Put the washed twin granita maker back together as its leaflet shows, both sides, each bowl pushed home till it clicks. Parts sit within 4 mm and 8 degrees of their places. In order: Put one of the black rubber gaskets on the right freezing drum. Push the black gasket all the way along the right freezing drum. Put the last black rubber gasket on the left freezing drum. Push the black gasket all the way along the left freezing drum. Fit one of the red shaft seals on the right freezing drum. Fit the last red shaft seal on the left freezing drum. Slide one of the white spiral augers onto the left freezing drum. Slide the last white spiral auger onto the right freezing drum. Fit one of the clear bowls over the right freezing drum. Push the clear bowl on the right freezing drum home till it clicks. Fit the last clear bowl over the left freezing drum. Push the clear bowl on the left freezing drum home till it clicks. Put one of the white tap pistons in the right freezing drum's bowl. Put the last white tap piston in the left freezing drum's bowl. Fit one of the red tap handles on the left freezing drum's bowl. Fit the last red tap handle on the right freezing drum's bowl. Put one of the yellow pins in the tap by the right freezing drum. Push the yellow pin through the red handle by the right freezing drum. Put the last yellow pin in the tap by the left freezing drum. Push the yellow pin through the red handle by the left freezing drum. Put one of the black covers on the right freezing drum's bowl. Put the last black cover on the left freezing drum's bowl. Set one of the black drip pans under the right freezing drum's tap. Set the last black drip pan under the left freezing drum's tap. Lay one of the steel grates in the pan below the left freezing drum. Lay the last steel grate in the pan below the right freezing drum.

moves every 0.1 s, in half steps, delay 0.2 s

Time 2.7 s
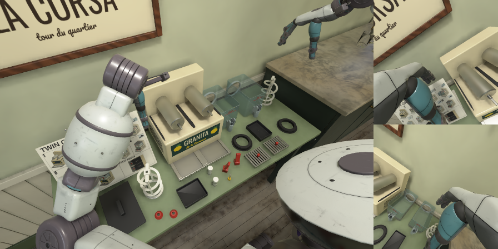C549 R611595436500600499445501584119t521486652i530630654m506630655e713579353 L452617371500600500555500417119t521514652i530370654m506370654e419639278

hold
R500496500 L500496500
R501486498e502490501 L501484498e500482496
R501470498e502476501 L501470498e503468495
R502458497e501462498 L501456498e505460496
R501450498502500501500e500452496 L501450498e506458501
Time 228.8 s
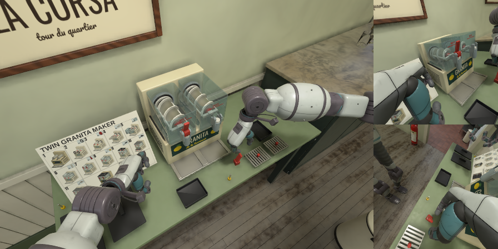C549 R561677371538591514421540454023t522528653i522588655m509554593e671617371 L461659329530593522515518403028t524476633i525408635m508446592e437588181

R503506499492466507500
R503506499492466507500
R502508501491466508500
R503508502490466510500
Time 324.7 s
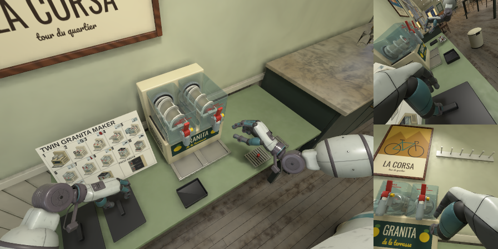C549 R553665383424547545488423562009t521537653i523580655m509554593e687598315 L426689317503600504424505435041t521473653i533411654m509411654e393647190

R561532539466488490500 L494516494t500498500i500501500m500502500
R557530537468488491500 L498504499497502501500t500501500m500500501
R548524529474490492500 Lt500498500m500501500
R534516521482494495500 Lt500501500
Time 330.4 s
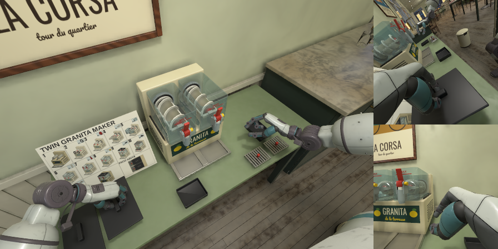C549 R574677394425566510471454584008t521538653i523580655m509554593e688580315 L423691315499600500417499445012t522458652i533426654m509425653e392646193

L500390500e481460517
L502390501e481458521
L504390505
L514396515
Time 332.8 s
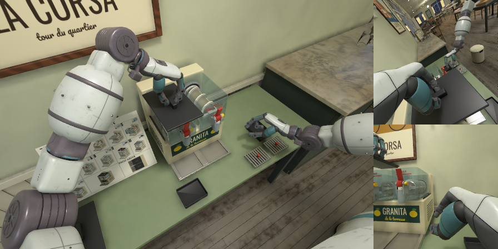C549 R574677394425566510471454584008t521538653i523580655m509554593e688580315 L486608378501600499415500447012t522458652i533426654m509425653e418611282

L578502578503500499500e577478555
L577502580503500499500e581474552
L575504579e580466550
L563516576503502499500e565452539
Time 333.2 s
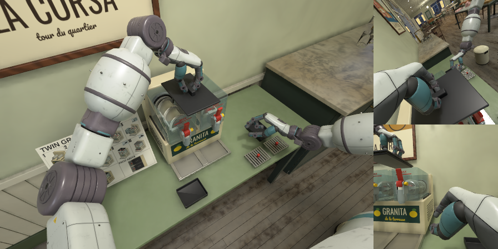C549 R574677394425566510471454584008t521538653i523580655m509554593e688580315 L500608393501600500414500448012t522458652i533426654m509425653e434605296

L546526574e549442527
L516534557e526456515
L493538537e506480501
L484526516e493496496
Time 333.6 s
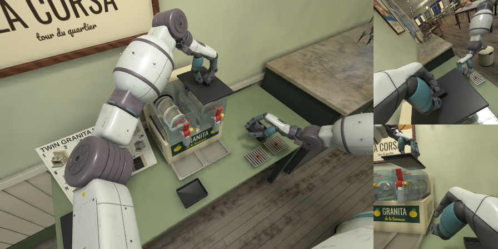C549 R574677394425566510471454584008t521538653i523580655m509554593e688580315 L515610410501600500414501449012t522458652i533426654m509425653e449595305

hold
L497500501
hold
hold
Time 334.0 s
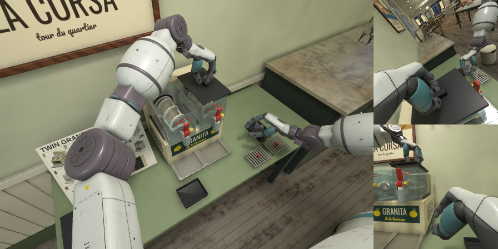C549 R574677394425566510471454584008t521538653i523580655m509554593e687580315 L515616417501600501414501449012t522458652i533426654m509425653e450592306

L499504502
L495510504e497492498
L496512503e494486499
L497510501e492488498
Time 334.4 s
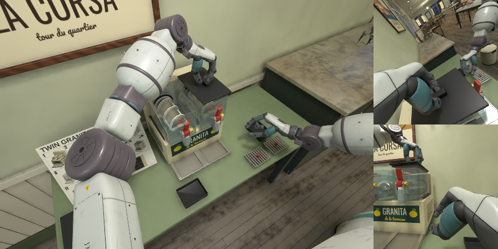C549 R574677394425566510471454584008t521538653i523580655m509554593e688580315 L515616417501600501414502449012t522458652i533426654m509425653e450592306

L500510500e496494500
L500508500e496494500
L500508500e494488499
L500512500e493494496
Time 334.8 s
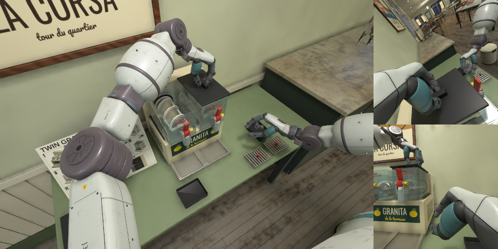C549 R574677394425566510471454584008t521538653i523580655m509554593e688580315 L514619417501600501414501449012t522458652i533426654m509425653e449590305

hold
hold
hold
L500502500499500502500t501484495i499510497m500507498
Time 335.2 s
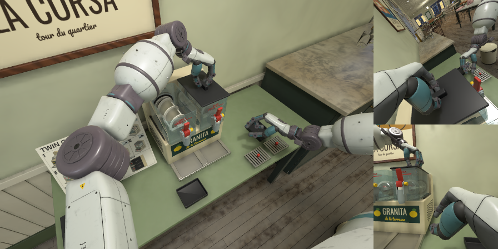C549 R574677394425566510471454584008t521538653i523580655m509554593e688580315 L514621418501600501414502449012t521458652i533426654m509425653e448588305

Lt500494498i500503499m500502499
Lt500501500i500499500m499500500
Lm500499500
Li500499500
Lt500501500i500499500m500499500
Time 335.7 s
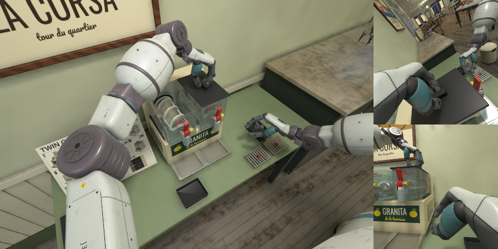C549 R574677394425566510471454584008t521538653i523580655m509554593e688580315 L514621418500600501414501449015t521460652i533424654m509424654e449588305

Lt500503500i500497500m500497500
Lt500508500i500492500m500492500
Lt500511500i500491500m500491500
Lt500511500
Lt501509501
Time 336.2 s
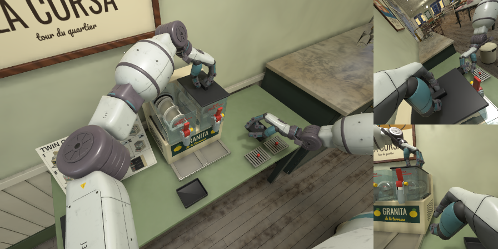C549 R574677394425566510471454584008t521538653i523580655m509554593e688580315 L514621417500600501414501449022t521463652i533420654m509420654e449588305

Lm500499501
hold
hold
L500484500t500500501e497478498
L500464500t500499501e498456499
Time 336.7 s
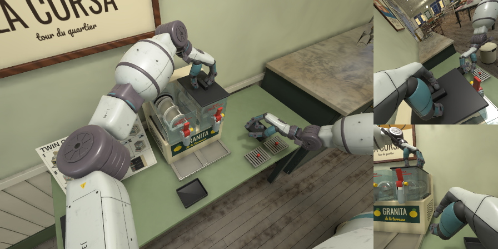C549 R574677394425566510471454584008t521538653i523580655m509554593e688580315 L514621417500600501414501449041t522475653i533414654m509413655e449588305

L498448499t500496500e499446497
L497448494t500496499e496448495
L485452478e472460484
L469460462i500499500m500499500e446476470
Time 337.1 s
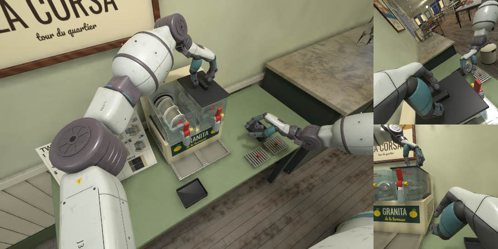C549 R574677394425566510471454584008t521538653i523580655m509554593e687580315 L514616418500600501414501449040t522474654i533414654m509413655e448581305

L446484445e421496458
L432506434e405510444
L424522427e403522441
L425522426e407522436
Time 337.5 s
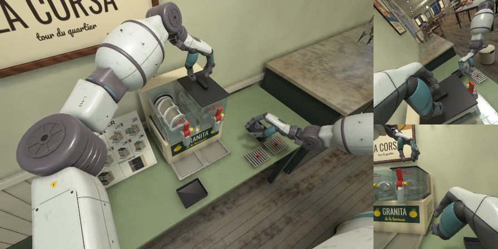C549 R574677394425565510471454584008t521538653i523580655m509554593e688580315 L508607410500600502414501449037t522471653i533413654m509413655e438575299

L425522426e414518433
L425520426
L425522426
L422524426497500501500e429522426
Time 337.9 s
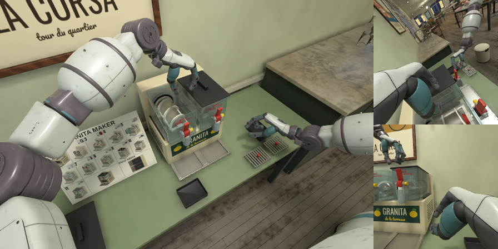C549 R574677394425566510471454584008t521538653i523580655m509554593e687580315 L492611394500600502414501449038t522471653i533413654m509412655e418579285

L422522426e436516427
L424524427e438518422
L426526428e445520423
L426526428e448520420
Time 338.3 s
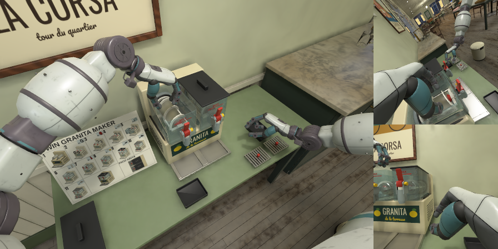C549 R574677394425566510471454584008t521538653i523580655m509554593e688580315 L478615381500600502414501449038t522471653i533413654m509412655e402583269

L426530428e453522421
L426536428e457524418
L428542432e461524418
L430546433e465524419
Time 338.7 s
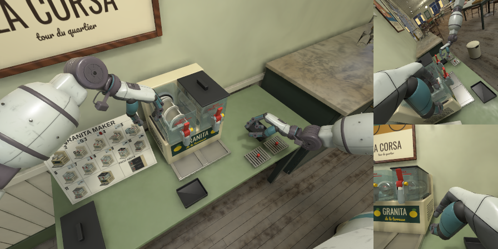C549 R574677394425566510471454584008t521538653i523580655m509554593e688580315 L460621363500600502414501449038t522471653i533413654m509412655e391587252

L433552435e471526422
L435554436e475526422
L438562440497498501500e479524424
L439564441
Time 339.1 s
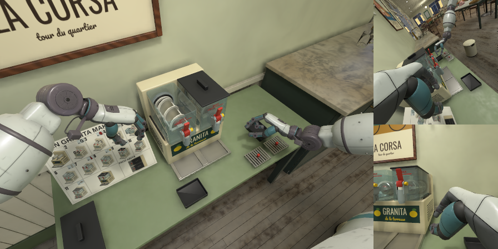C549 R574677394425566510471454584008t521538653i523580655m509554593e687580315 L447630350500600501414501449038t522471653i533413654m509412655e383593233

L441566442
L441568442
L441568442e493518432
L441568442e494514433
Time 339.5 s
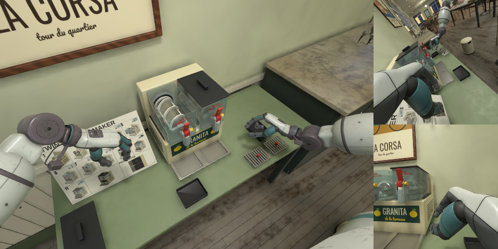C549 R574677394425566510471454584008t521538653i523580655m509554593e687580315 L432645335500600501414500448038t522471653i533413654m509412655e379599217

L442566444e496514434
L443570443e498516439
L442566444e499512440
L441568442
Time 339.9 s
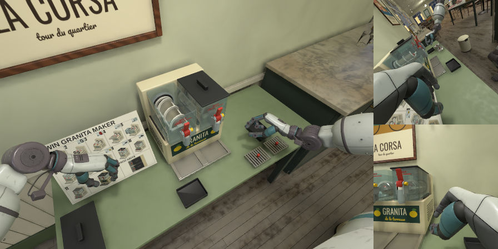C549 R574677394425566510471454584008t521538653i523580655m509554593e688580315 L420659323500600500414500448038t522471653i533413654m509412655e378603202

L441568442
L441568442499500502500
L440568443
L442568444e505504459
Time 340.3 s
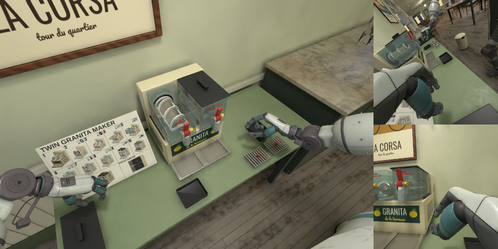C549 R574677394425566510471454584008t521538653i523580655m509554593e687580315 L407674310500600500414500448038t522471653i533413654m509412655e378606189

L444566445e504502464
L447560447e505504466
L458550456e505506475
L469536469e503502483
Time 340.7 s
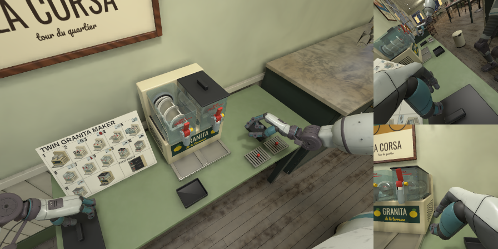C549 R574677394425566510471454584008t521538653i523580655m509554593e688580315 L395688298500600500414500448038t522471653i533413654m509412655e379607180

L486518485
hold
L499498502
hold
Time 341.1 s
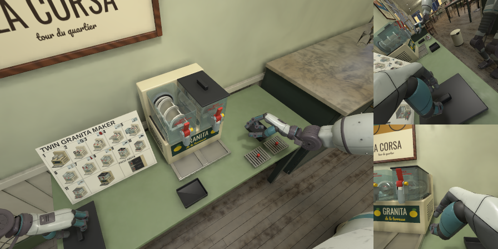C549 R574677394425566510471454584008t521538653i523580655m509554593e687580315 L388697291500600500414500449038t522471653i533413654m509412655e380608176

L500502500
L502516501
L502530501
L502538501
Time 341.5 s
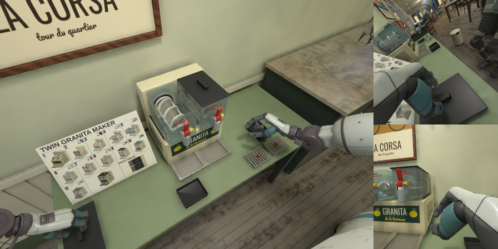C549 R574677394425566510471454584008t521538653i523580655m509554593e688580315 L388697291499600500414499449038t522471653i533413654m509412655e380608176

L501536503
L502530501
L500520500
L500510500
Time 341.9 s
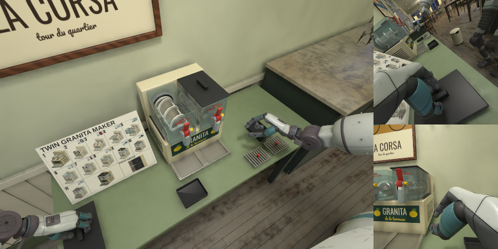C549 R574677394425566510471454584008t521538653i523580655m509554593e687580315 L388705291500600500414500449038t522471653i533413654m509412655e380611178

hold
hold
Li500501500m500502499
Lt499496500i500504500m500506499
Lm500505500
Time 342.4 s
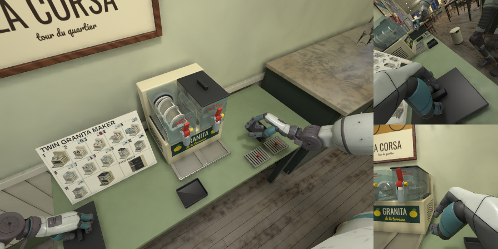C549 R574677394425566510471454584008t521538653i523580655m509554593e687580315 L388707291499600500414499449038t522471653i533413654m509412655e380612179

Li500504500m500504500
Lt500497500i500504500m500504500
Lt500497500i500504500m500505500
Lt500497500i500505500m500504500
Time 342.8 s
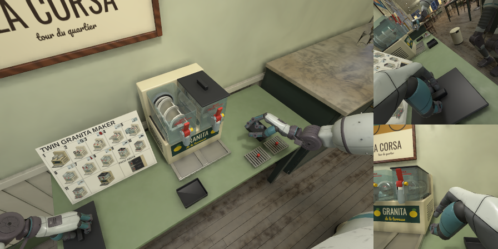C549 R574677394425566510471454584008t521538653i523580655m509554593e687580315 L388707291499600500414499449029t521467653i533418654m509418654e380612179

Lt500497500i500505500m500504500
Lt500496500i500505500m500505500
Lt500496500i500505500
Lt500496500i500505500m500505500
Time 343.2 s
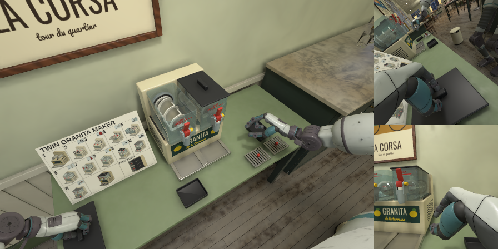C549 R574677394425566510471454584008t521538653i523580655m509554593e687580315 L388706291499600500414499449019t521464653i533424655m509424654e380612179

Lt501500500i500501500m500501500
Lt501491497i499504498m500504498
Lt502481494i498508497m499508496
Lt502474491i498511495m499511494
Lt502476492
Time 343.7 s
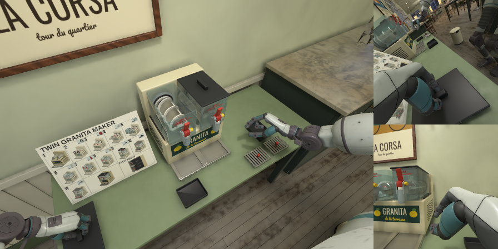C549 R574677394425566510471454584008t521538653i523580655m509554593e688580315 L388707291499600500414499449014t522461653i533427654m509427654e380612179

L500498500i499512496m499512495
L500488500
L500476500
L500468500
